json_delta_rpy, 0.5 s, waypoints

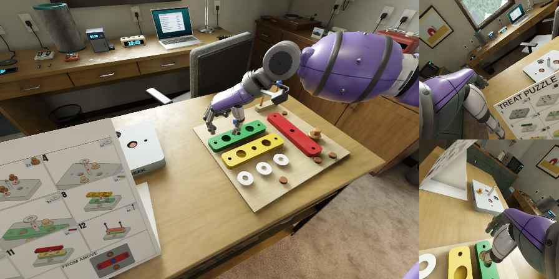R 484 -241 109, 1 0 -100, 61 79 1, 44, tips 15 17 124, 24 76 125, 6 76 125, -10 40 66. L 453 398 348, 0 0 -100, -100 0 0, 96, tips 15 12 123, 21 -106 124, 4 -106 125, -13 -107 122. Base. Head -27 45. Camera 178 -37 442, 62 -32 -71, -46 -89 0

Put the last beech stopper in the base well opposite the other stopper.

{"right": {"position": {"x": -51.3, "y": -194.0, "z": -4.1}, "rotation": {"roll": 0.0, "pitch": 0.3, "yaw": -18.5}, "thumb": {"thumb_x": 0.1, "thumb_y": 0.1, "thumb_z": 0.0}, "index": {"index_x": 0.0, "index_y": -0.3, "index_z": -0.1}, "middle": {"middle_x": 0.0, "middle_y": 0.1, "middle_z": 0.0}, "ring": {"ring_x": 0.0, "ring_y": 0.1, "ring_z": -0.7}}, "left": {"position": {"x": -0.1, "y": -0.1, "z": -0.3}, "rotation": {"roll": 0.1, "pitch": 0.0, "yaw": 0.0}}}
